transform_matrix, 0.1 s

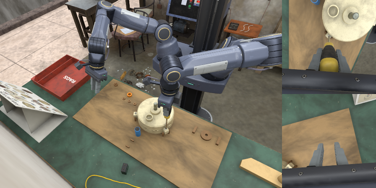R 570 -289 1046, 34 -6 -94, -17 -99 0, 24. L 513 83 1069, 0 0 -100, -99 -13 0, 29. Base. Camera 917 270 1673, -52 -41 -75, -56 83 -7
right matrix: 0.924 -0.170 0.343 0.570 -0.159 -0.985 -0.060 -0.289 0.349 0.001 -0.937 1.046; gripper: 0.024
left matrix: 0.135 -0.991 0.005 0.513 -0.991 -0.135 0.002 0.083 -0.001 -0.005 -1.000 1.069; gripper: 0.029
base: 0.000 0.000 0.000

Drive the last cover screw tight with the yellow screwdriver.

right matrix: 0.924 -0.171 0.343 0.570 -0.160 -0.985 -0.060 -0.289 0.348 0.001 -0.937 1.046
left matrix: -0.394 -0.919 -0.001 0.515 -0.919 0.394 0.002 0.084 -0.001 0.002 -1.000 1.066; gripper: 0.000
